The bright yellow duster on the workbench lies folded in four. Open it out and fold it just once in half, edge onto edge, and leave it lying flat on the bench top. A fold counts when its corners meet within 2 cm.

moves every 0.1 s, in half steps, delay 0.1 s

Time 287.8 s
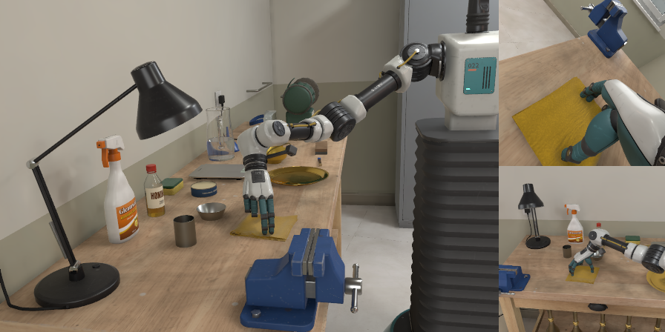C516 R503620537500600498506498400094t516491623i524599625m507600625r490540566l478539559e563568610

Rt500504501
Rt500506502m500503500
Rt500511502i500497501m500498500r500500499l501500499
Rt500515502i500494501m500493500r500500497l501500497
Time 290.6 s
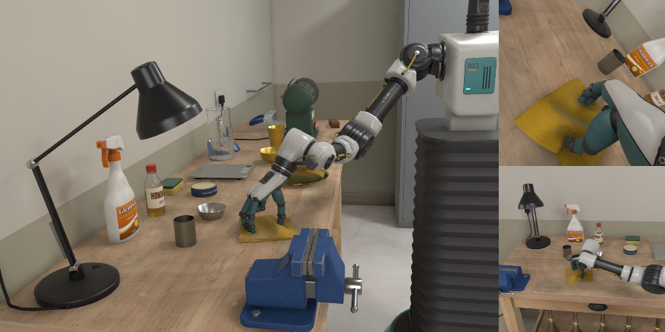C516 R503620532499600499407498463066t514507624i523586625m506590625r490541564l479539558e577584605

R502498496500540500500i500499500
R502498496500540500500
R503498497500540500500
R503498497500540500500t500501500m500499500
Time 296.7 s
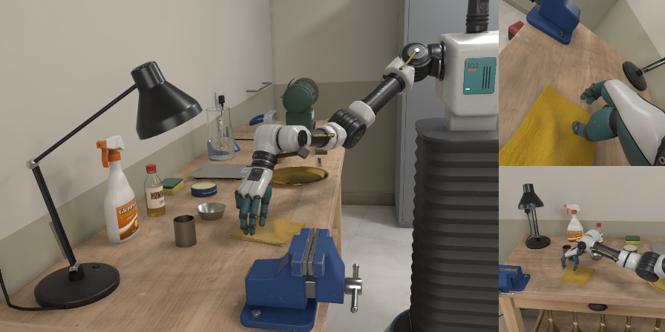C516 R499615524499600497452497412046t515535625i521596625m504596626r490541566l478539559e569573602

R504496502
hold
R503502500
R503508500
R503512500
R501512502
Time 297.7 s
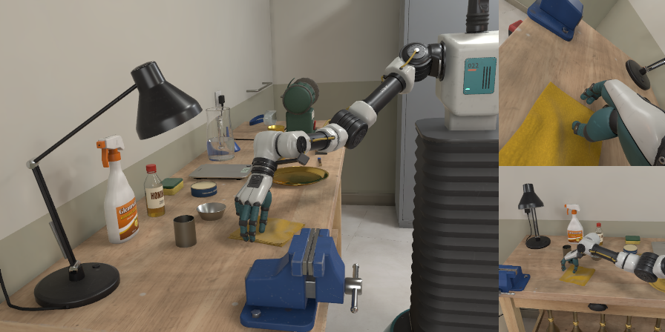C516 R499619524499600497452497412046t515535625i521596625m504596626r490541566l478539559e570573600

hold
hold
Ri500493500m500493500
Ri500482501m500484500
Ri501482501
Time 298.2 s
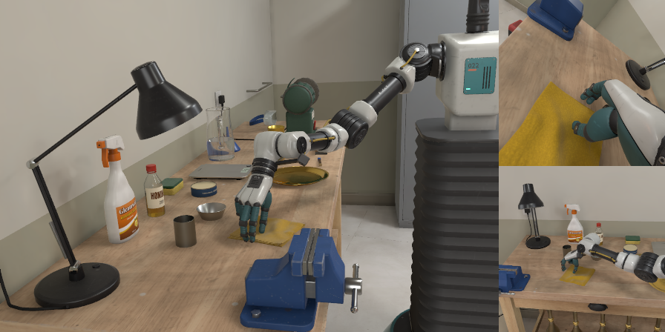C516 R499620524498600497452497412044t515535625i521594625m504594626r490541566l478539559e570573600

Ri501484500m500487500
Ri500486499m500488500
Rm500488500
hold
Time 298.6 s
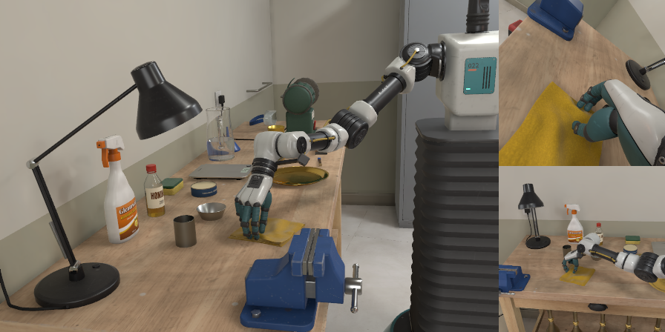C516 R499620524498600497452497412024t515535625i522573626m504576626r490541566l478539559e570573600

hold
hold
hold
R504498505494502502500t500505500i503495500m502494500
R504498505489502506500
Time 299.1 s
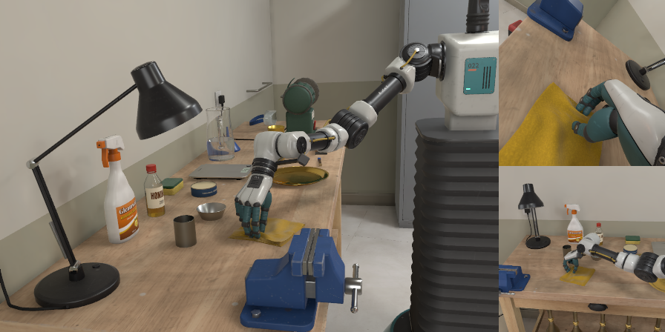C516 R499619524498600497452497412018t515535625i521568625m504568626r490541566l478539559e570573600

R505498506489500506500t500506500i502495500m502494500
R504498505t500507499i500494499m501494499
Rt500508499i500494500m500494499
R503496500i500495500m500494499
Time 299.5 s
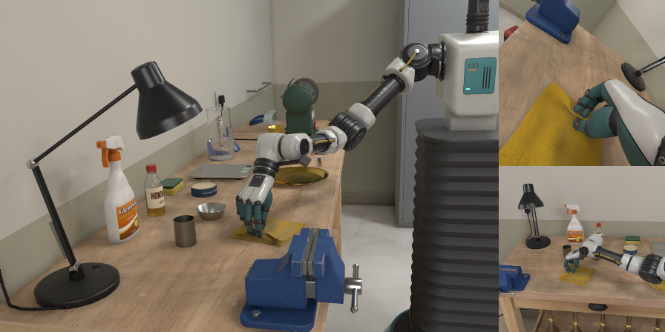C516 R499619524495600492452491413007t515540625i524562625m506561626r490541566l478539559e570576605

Ri500495500m500494500
Rt500505499i499493499
Rt500502499i499493499m500493499
Rt500501499i499493499m500492498
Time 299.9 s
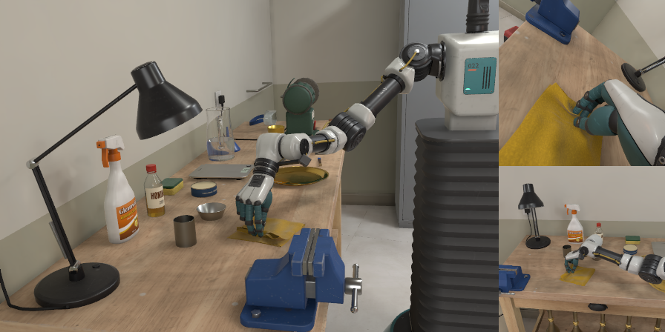C516 R499619524496600492452490413001t515542625i524558626m507558627r490541566l478539559e570576605

Ri500493499m500497498
Ri500493499
Ri499493499
Rt501506498i498496499m499496499
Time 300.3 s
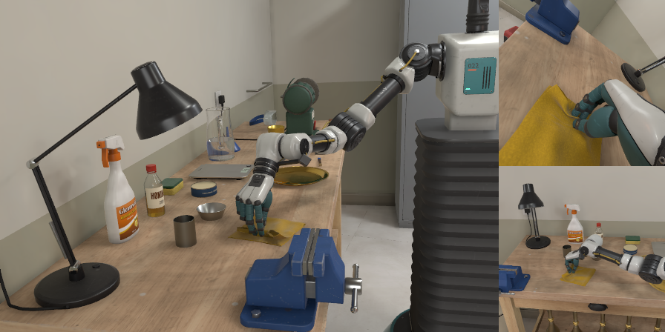C516 R499619524496600491452490413001t515539626i525554626m507556626r490541566l478539559e570576605

Rt502515495i497493497m499492497r500500498l501500499
Rt503524491i497490496m499488495r500500497l501500497
Rt503527489i497489495m499488494
R506482508r500500497l501500497
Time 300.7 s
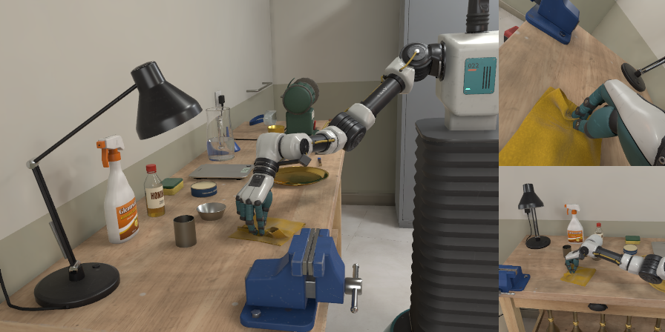C516 R499619524496600492452490413000t514538626i523550626m507554626r490541565l479539558e570576605

R513458516r500500497l500500498
R514434524l500500498
R516424526r500500497l500500498
R515438521l500501498
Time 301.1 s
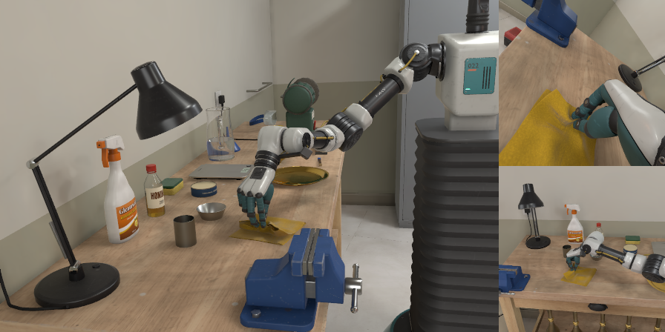C516 R500613526495600492452490413000t514539625i523549625m507552625r491541561l479539555e568576610

R512466511r499500497l500501498
R505488503l500501498
Rr500501498
Rl500501499
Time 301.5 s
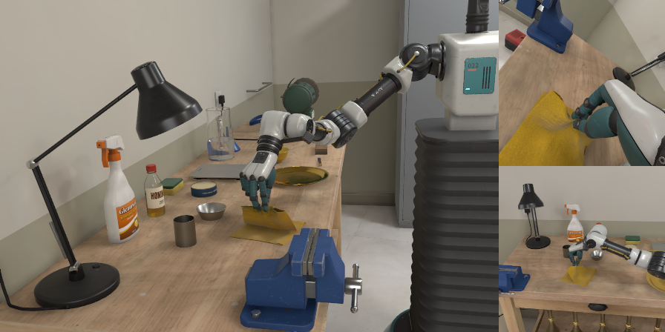C516 R502606529495600492452490413000t514539625i523549625m506552625r490540558l479540552e566575615

Rr500501499l500501499
Rr500501499
hold
Rr500501499
R507484512509500495500r499501499
R517468527521502488500
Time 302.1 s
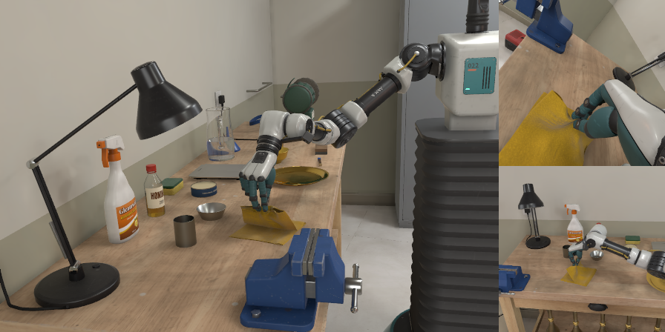C516 R502606529496600492452490413000t514539625i523549625m506552625r490542556l478541551e565575615

R526454545527502483500
R536454558529500482500
R543462573529498482500
R548472582526498484500
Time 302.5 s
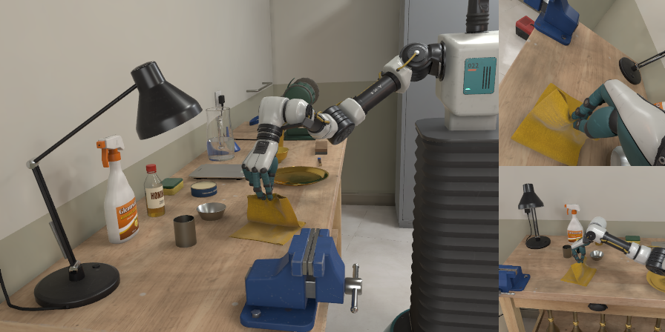C516 R506599537505600507451509413000t513539625i523549625m506552625r490543556l478541551e563571615

R550490588526498487500
R553506588526498487500
R552526584526500487500
R548542579526500487500
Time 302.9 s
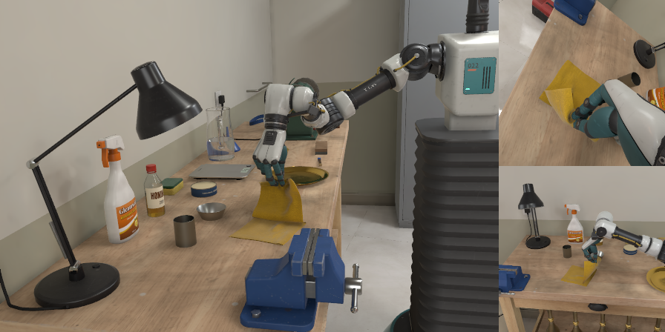C516 R515597554513596525454528416000t513539625i523549625m506552625r490543556l478541551e557566630

R542560569522500490500
R535568556518500491500
R527570543512502490500
R518566532508502491500
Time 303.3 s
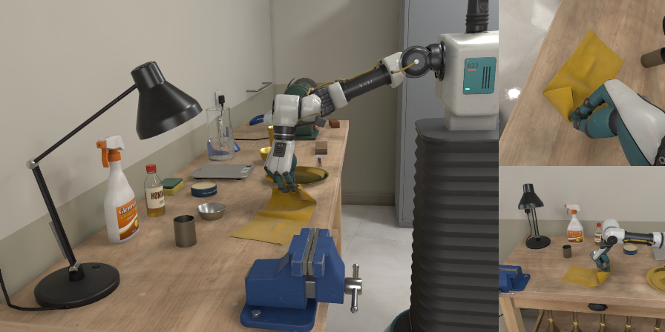C516 R523608568519590539456543421000t513539625i523549625m506552625r490543556l478541551e554558643

R511544517
R506520508
R504500502500500500500
hold
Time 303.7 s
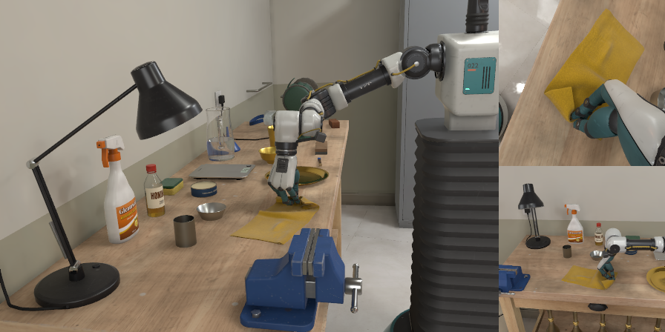C516 R526617572523588542458548423000t513539625i523549625m506552625r490543556l478541551e556560646

hold
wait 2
R502498499
R500498497
hold
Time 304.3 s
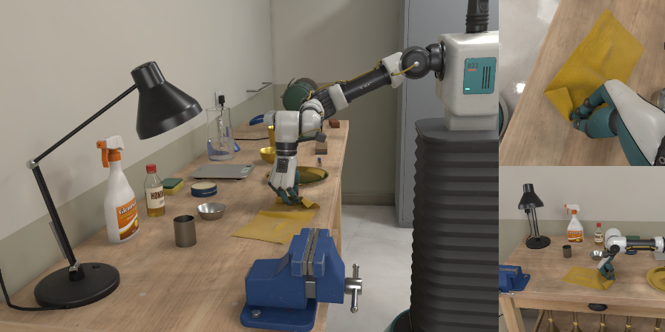C516 R526617572524588542458548423000t513539625i523549625m506552625r490543556l478541551e556561646

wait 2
Rt504525490i498494497
Rt503516494i499499499m499496497r500499502l500499501
Rt502501498i500506499m500505499r500498506l501498506
Rt502493499i500508499m500510500l501498505
Rt502491499i501512499m500509500
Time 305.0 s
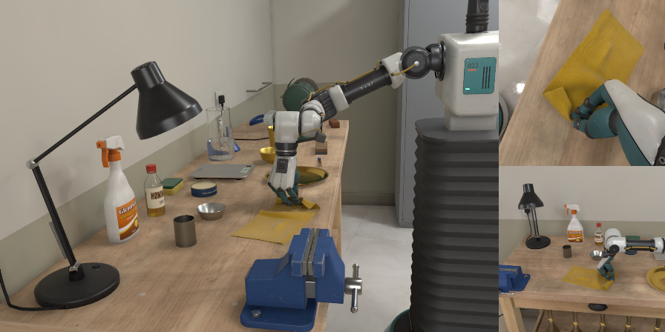C516 R525618572524588542458548423000t513540625i523551626m506554625r490541558l478540553e556562645

Rt501491500i501512500m500506501r500500502l500500502
Rt500496501i501506501r500500502
Rt500499501l500500502
Rr500500502
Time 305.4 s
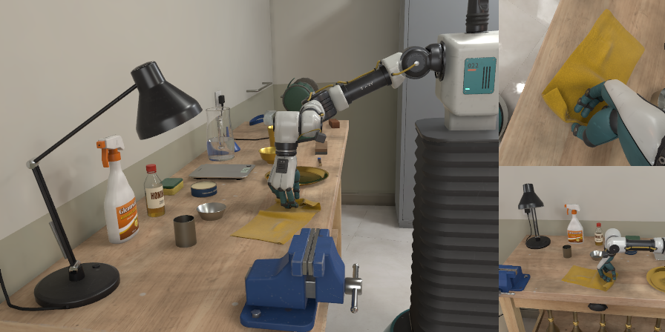C516 R525618572524588542458548423018t515531624i524564625m506563625r490541563l478539557e556562645

Rt500501500i500499500m500499500r500500502l501500502
hold
Rr500500502
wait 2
R503494503507500497500
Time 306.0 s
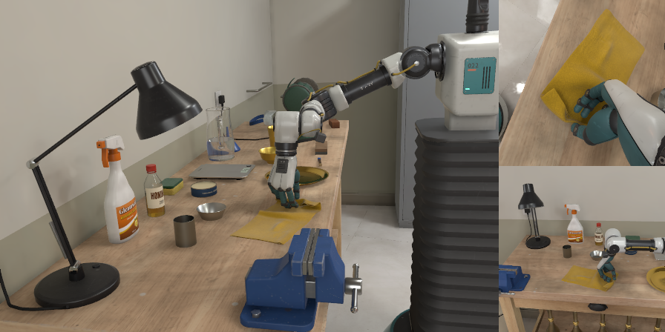C516 R525618572524588542458548423016t515531625i524563625m506562625r490541566l479539559e556562645

R503492507518500491500
R511494514521500488500
R519496523517500492500
R522496536510500497500
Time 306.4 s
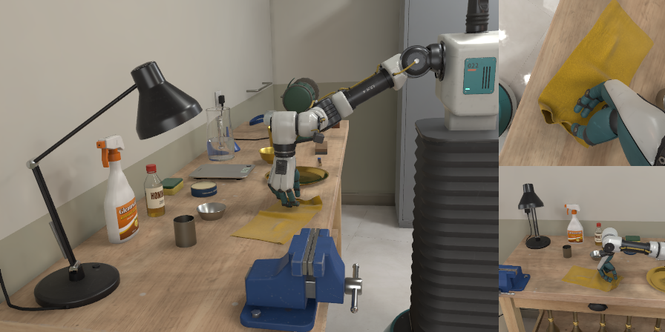C516 R527617574528581550461558429016t515531625i524562625m506562625r490541566l479539559e558568639

R524494545
R520476535504498499500
R513450516509498498500
R507450499
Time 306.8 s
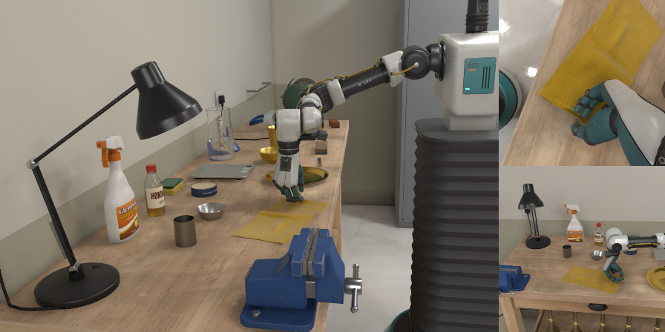C516 R530614581529579554462561431016t515531625i524562625m506562625r490541566l479539559e554556647

R502470496
hold
R501496502
hold
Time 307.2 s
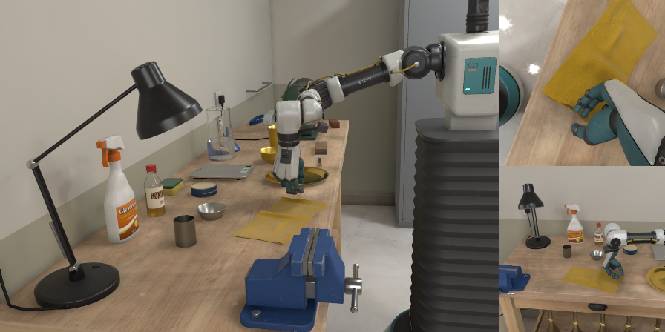C516 R530609581529577556462563432016t515531625i524562625m506562625r490541566l479539559e553553646

hold
R496496495501514507500
R490496490500528513500
R484496487499536518500
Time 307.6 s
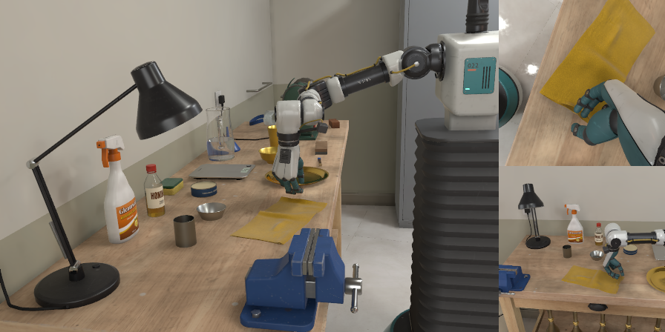C516 R530609581530578555457562435016t515531625i524562625m506562625r490541566l479539559e553553646

R483494488498536520500
R484494490498536520500
R484494490497536518500
R486494489497538518500
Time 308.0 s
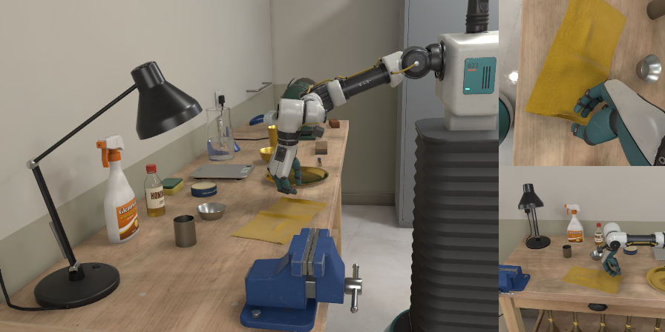C516 R526609578532583546435555448016t515531625i524562625m506562625r490541566l479539559e554556646

R486494489495538519500
R487494490495536519500
R487496490495536519500
R487494490495536519500
